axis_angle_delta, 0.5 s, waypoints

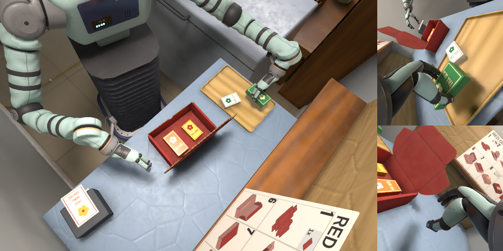R 541 -140 136, 32 19 -93, 80 48 37, 51, tips 12 7 104, 18 72 105, 3 72 105. L 514 431 71, 20 4 -98, -17 99 0, 50, tips 13 -8 104, 18 -70 105, 3 -71 105. Base. Camera 722 -144 903, -26 26 -93, 52 85 9

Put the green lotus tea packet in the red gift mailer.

right position: 0.0 0.0 0.0; gripper: 5.2; thumb: 0.0 0.0 0.0; index: 0.0 0.0 -0.1; middle: 0.0 0.0 0.0
left position: -4.0 -18.8 3.4; rotation: -0.37 -0.31 -0.87 0.5; gripper: 3.5; thumb: 0.1 -1.4 -0.1; index: 0.0 0.9 0.0; middle: 0.0 0.5 -0.1
base: 0.0 0.0 0.0
